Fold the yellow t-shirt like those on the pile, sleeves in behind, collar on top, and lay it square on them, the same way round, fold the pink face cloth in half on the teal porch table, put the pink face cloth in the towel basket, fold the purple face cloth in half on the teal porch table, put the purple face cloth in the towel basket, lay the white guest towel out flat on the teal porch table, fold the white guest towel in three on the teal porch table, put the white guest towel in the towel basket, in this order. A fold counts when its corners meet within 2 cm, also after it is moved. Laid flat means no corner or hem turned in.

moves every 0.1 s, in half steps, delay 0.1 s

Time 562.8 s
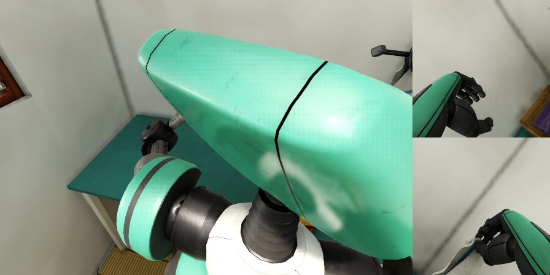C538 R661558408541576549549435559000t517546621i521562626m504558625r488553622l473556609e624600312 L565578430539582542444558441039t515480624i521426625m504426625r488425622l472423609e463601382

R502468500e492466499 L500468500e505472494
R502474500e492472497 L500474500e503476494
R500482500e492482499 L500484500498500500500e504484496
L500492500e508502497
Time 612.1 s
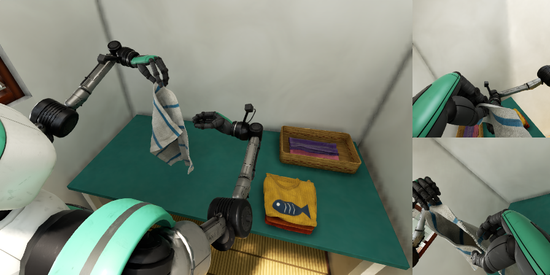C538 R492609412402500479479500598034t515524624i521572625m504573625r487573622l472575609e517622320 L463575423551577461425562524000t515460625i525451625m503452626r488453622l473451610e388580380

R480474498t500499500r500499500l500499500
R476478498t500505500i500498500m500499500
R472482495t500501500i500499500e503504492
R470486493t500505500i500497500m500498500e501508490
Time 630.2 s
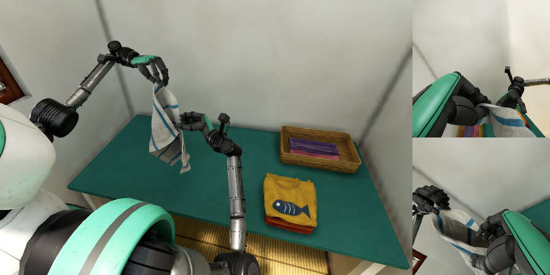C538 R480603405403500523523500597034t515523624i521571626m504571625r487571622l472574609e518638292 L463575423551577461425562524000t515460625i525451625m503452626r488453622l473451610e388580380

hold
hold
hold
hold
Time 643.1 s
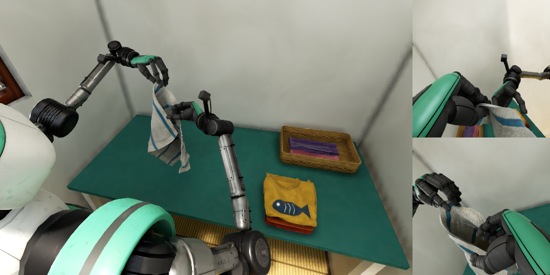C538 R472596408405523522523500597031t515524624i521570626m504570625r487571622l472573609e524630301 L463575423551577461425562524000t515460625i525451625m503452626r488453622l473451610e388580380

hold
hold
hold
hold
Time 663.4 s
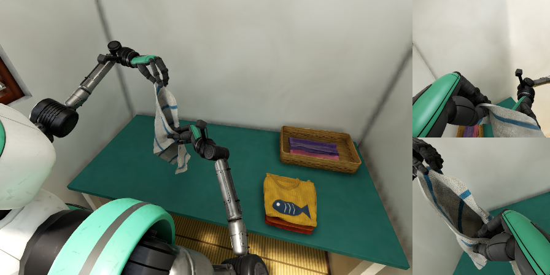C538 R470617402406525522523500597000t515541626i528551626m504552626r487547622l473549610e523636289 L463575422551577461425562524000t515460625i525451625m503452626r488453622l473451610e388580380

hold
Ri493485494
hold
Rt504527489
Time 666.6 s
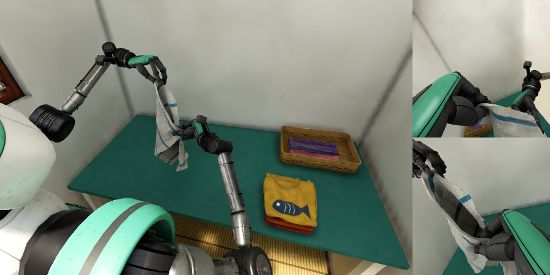C538 R475615408411538525523490597000t513540626i519554626m504552627r487547622l473549610e525633294 L460577430556578472421560508000t515460625i525451625m503451626r488453622l473451610e380586381

R520490520508502483500 L492506521500480502500e472518499
R520490520506502482500 L492506521500480502500
R522490520506502482500 L490508521498478502500
R522488520508502483500 L490506521500478500500
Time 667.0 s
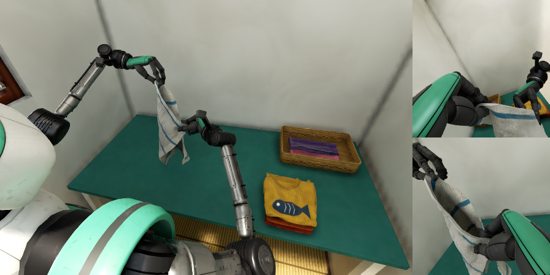C538 R479614412416547528523484596000t513540626i519554626m504552627r487547622l473549610e526630298 L459578434558579479419559497000t515460625i525451625m503451626r488453622l473451610e375590381

R522488520508502483500 L490510521500480500500
R520486520508502483500 L490510519500480502500
R520486520506502482500 L490512519500478502500
R520486520506500482500 L490510519500478502500
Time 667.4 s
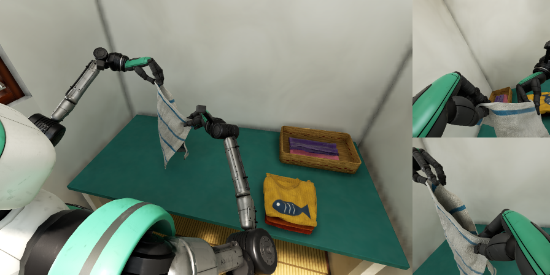C538 R484611417423555531521476595000t513540626i519554626m504552627r487547622l473549610e528626302 L457580439560579489420558484000t515460625i525451625m503451626r488453622l473451610e370594380

R522484522508500483500 L490512519500480502500
R520482522508502483500 L492512519500480502500
R518484522506502482500 L494514518500480502500
R516484524505502484500 L497514516500480502500
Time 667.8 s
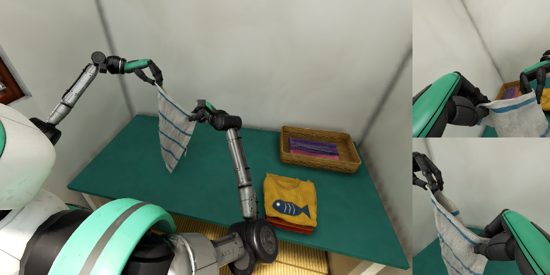C538 R489608422431563535518469593000t513540626i519554626m504552627r487547622l473549610e528622306 L455583443560580498423557472000t515460625i525451625m503451626r488453622l473451610e365597379

R518482524507502485500 L495514516500478502500
R518480524508502483500 L494516518500478500500
R516482524508502483500 L497514516500480500500
R516482526506502482500 L499516516500480502500
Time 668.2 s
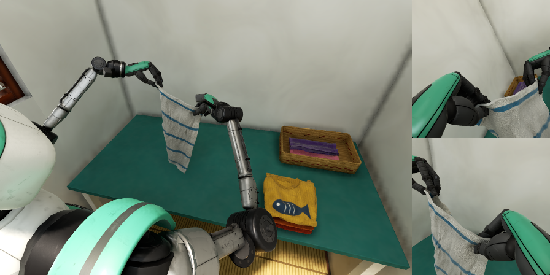C538 R493605428441570539514461591000t513540626i519554626m504552627r487547622l473549610e528619311 L454587448559581508428556459000t515460625i525451625m503451626r488453622l473451610e362600378

R514482525506502482500 L499514516500480502500e482500496
R514482525508502483500 L499514516500480502500
R512484523508502483500 L499514516500478502500
R512484523508502483500 L501514514500478502500
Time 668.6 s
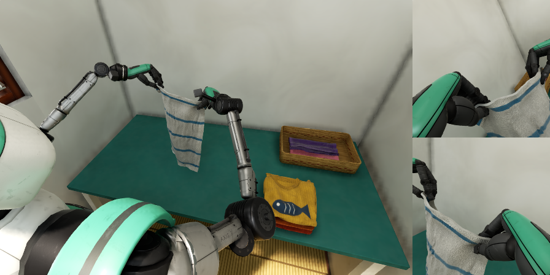C538 R496602433449575543511456589000t513540626i519554626m504552627r487547622l473549610e528615315 L454590451556582515434555449000t515460625i525451625m503451626r488453622l473451610e359600377

R512484525508502483500 L501512514500480502500
R510482525508500483500 L503514516500480502500
R510484525506500482500 L505514516500478502500
R510486525505502484500 L505514514500480502500
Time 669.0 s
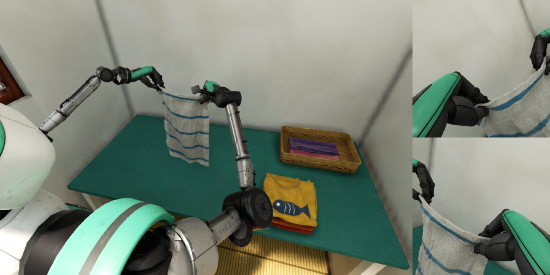C538 R499598439460579547505451587000t513540626i519554626m504552627r487547622l473549610e526611320 L454594455551582524442554439000t515460625i525451625m503451626r488453622l473451610e358601377

R508488521505502486500 L503510512500482502500
R507488517505502486500 L503508510500484502500
R505490512505502490500 L503506508500488500500
R503494510505500492500 L501504506500492500500
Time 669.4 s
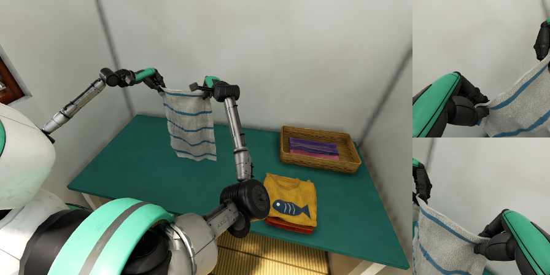C538 R500596443468580550501447585000t513540626i519554626m504552627r487547622l473549610e525608323 L455596458548583529449553433000t515460625i525451625m503451626r488453622l473451610e360601377

R501496506502500496500
hold
hold
hold
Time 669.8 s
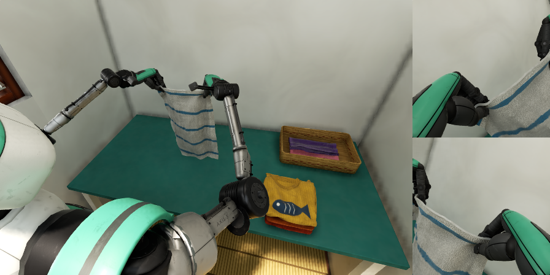C538 R501596444469580551500447585000t513540626i519554626m504552627r487547622l473549610e525607323 L455596458547583530450553432000t515460625i525451625m503451626r488453622l473451610e360601377

hold
hold
hold
hold
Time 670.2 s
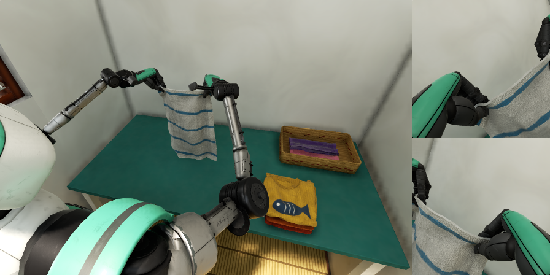C538 R501596444469580551500447585000t513540626i519554626m504552627r487547622l473549610e525607323 L455596458547583530450553432000t515460625i525451625m503451626r488453622l473451610e360601377

hold
hold
hold
hold
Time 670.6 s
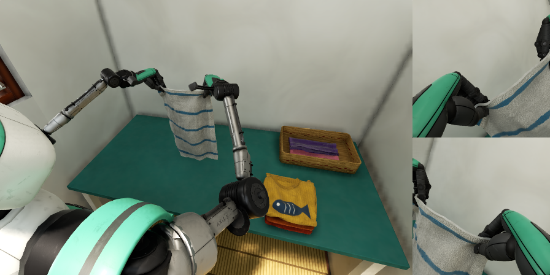C538 R501596444469580551500447585000t513540626i519554626m504552627r487547622l473549610e525607323 L455596458547583530450553432000t515460625i525451625m503451626r488453622l473451610e360601377

hold
hold
hold
hold
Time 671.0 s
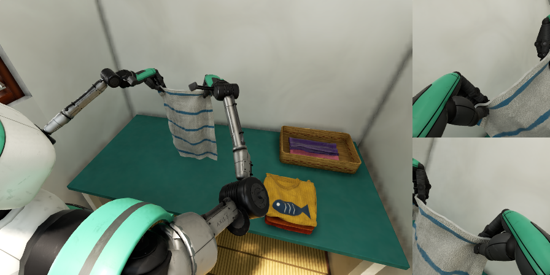C538 R501596444469580551500447585000t513540626i519554626m504552627r487547622l473549610e525607323 L455596458547583530450553432000t515460625i525451625m503451626r488453622l473451610e360601377

hold
hold
hold
hold
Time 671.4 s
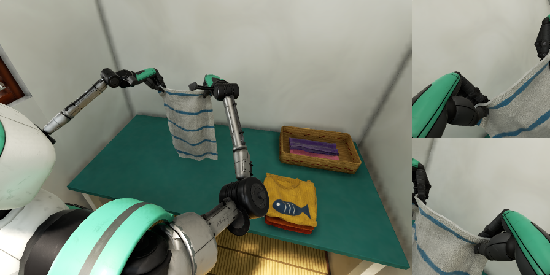C538 R501596444469580551500447585000t513540626i519554626m504552627r487547622l473549610e525607323 L455596458547583530450553432000t515460625i525451625m503451626r488453622l473451610e360601377

hold
hold
hold
hold
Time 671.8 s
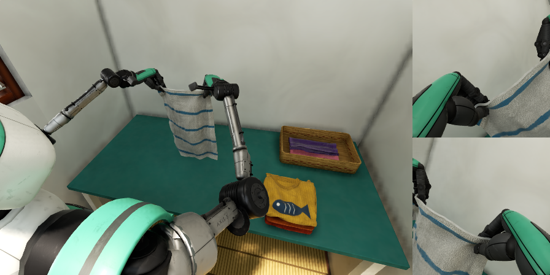C538 R501596444469580551500447585000t513540626i519554626m504552627r487547622l473549610e525607323 L455596458547583530450553432000t515460625i525451625m503451626r488453622l473451610e360601377

hold
hold
hold
hold
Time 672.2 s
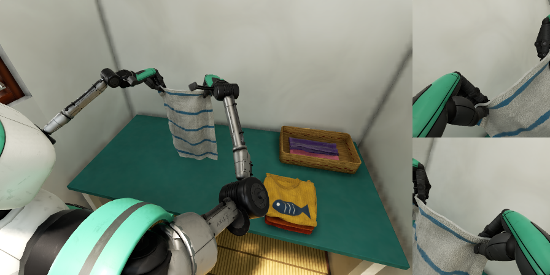C538 R501596444469580551500447585000t513540626i519554626m504552627r487547622l473549610e525607323 L455596458547583530450553432000t515460625i525451625m503451626r488453622l473451610e360601377

hold
hold
hold
hold
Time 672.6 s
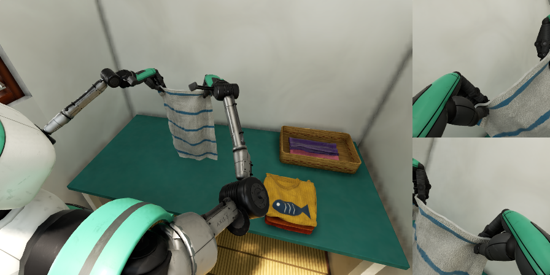C538 R501596444469580551500447585000t513540626i519554626m504552627r487547622l473549610e525607323 L455596458547583530450553432000t515460625i525451625m503451626r488453622l473451610e360601377

hold
hold
R502500504 L502500504
R503500510502500498500 L505500511502498500500
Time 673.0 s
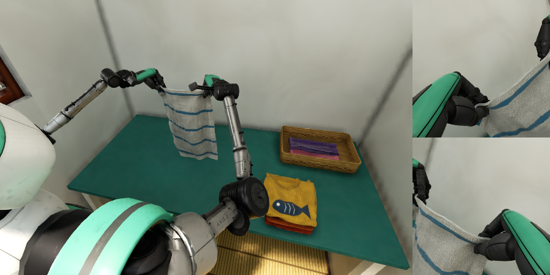C538 R501596444469580551500447585000t513540626i519554626m504552627r487547622l473549610e525607324 L455596459547583530450553432000t515460625i525451625m503451626r488453622l473451610e360601377

R507502517 L507502517502498498500
R508504523504502498500 L508502523504498498500
R509502529506504497500 L509502529506498499500
R511502533506502497500 L511502533506498499500
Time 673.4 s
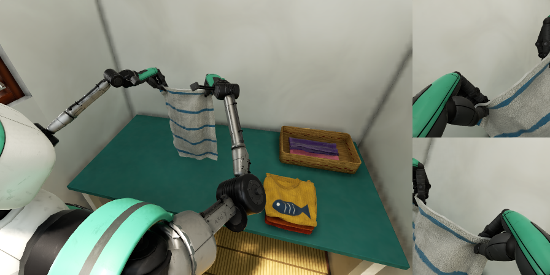C538 R502597449471579554500444583000t513540626i519554626m504552627r487547622l473549610e522606326 L457597464547582533451555433000t515460625i525451625m503451626r488453622l473451610e364601378

R511504533506502497500 L511504535506498499500
R513504533506504497500 L511506535506498497500
R513504533509504495500 L511506533508498497500
R511506533509504495500 L511506533508498497500
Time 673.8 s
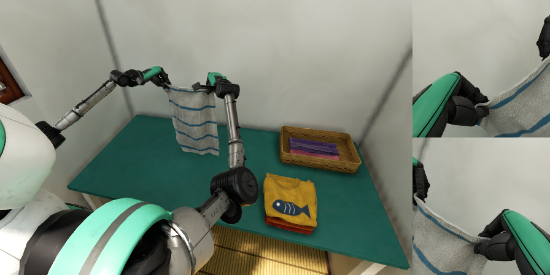C538 R505598457474577558500440580000t513540626i519554626m504552627r487547622l473549610e519604330 L459598472548579537453559435000t515460625i525451625m503451626r488453622l473451610e370599379

R511506533509504495500 L511508533510496497500
R511508533509504495500 L511510533510496497500
R511510533508504497500 L511510533508498497500
R511512533510502497500 L511512533508498497500
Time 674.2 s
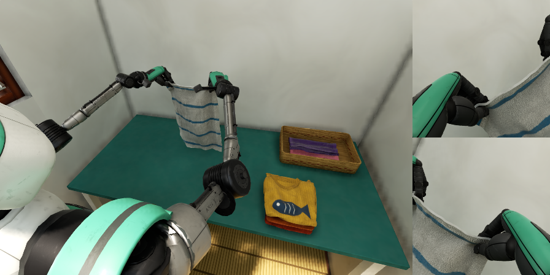C538 R507600464478575563500436577000t513540626i519554626m504552627r487547622l473549610e514601335 L462600479549576543455564438000t515460625i525451625m503451626r488453622l473451610e377598379

R511514531510500497500 L511516531508498497500
R513516529508500499500 L509518529506500497500
R512514525506502501500 L508516525504500496500
R506516519506502501500 L506516519504498496500
